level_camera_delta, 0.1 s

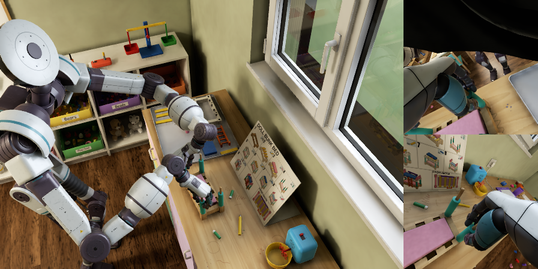R -66 1429 982, 1 100 0, 86 -1 -51, 18, tips 21 38 153, 34 76 155, 9 77 156. L -155 1432 1185, -1 100 0, 92 1 39, 17, tips 23 -38 153, 34 -75 155, 9 -76 154. Base. Camera 1564, -3 71 70, 100 5 0

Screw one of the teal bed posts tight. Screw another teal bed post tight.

R500499499500498501501t500499500i500501500m500500500 L501501500500498500501t500500500i500500500m500500500 B500500500
